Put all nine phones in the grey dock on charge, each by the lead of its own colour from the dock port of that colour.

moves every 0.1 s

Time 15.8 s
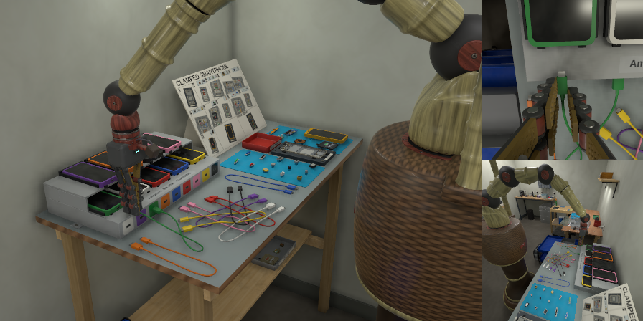C523 R434646513502600500549499587012e509504497

R489504508
R495501504
hold
hold
hold
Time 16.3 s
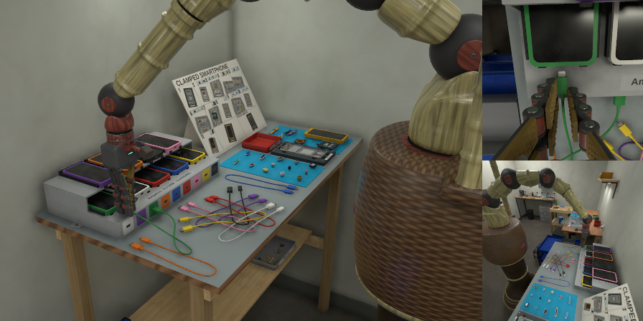C523 R430647515501600500549500587012e508508497

hold
R500499502500501500500
R499499503
R498499503
R497498503
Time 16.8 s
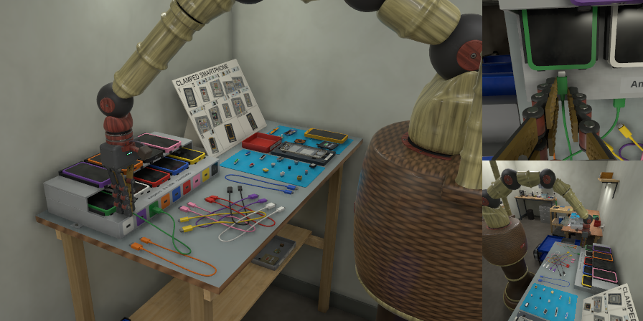C523 R430648515501600500549500587012e508509498

hold
R499496502
R499496502501500501500
R497496502
R495497503
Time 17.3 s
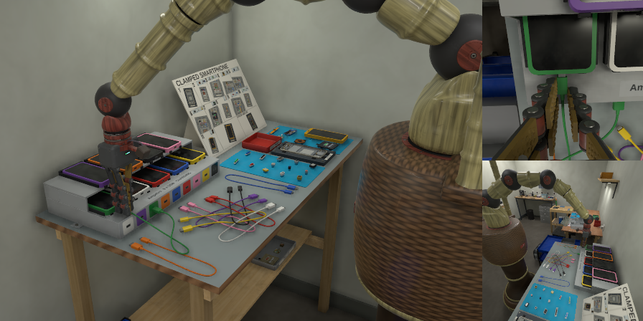C523 R429647516501600501549499587012e507510498

R493496505500500502500
R493495505
R494494504501500502500
hold
hold
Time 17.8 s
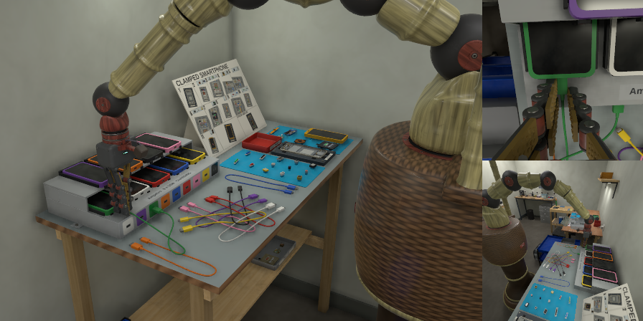C523 R428648517502600500549499587012e506511498

R494495504
hold
hold
R498496501
R501497499500500502510
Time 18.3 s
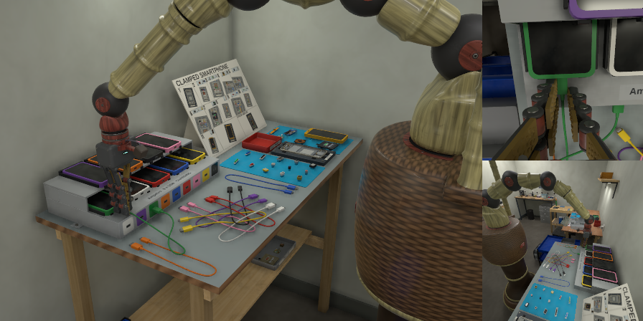C523 R428648517502600500549499587012e506512498

R502497499
hold
hold
hold
hold
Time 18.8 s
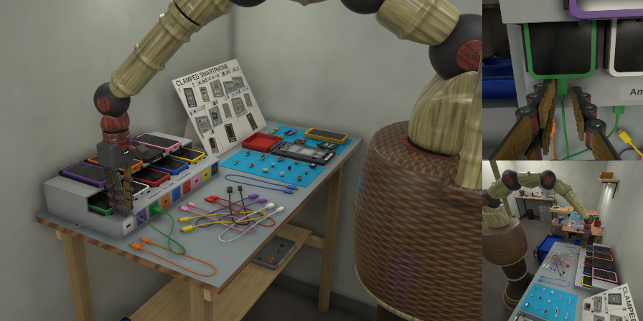C523 R427647517500600500549500587021e507510498

hold
R502493500
R505488499
R515484495
R527485493500501500500
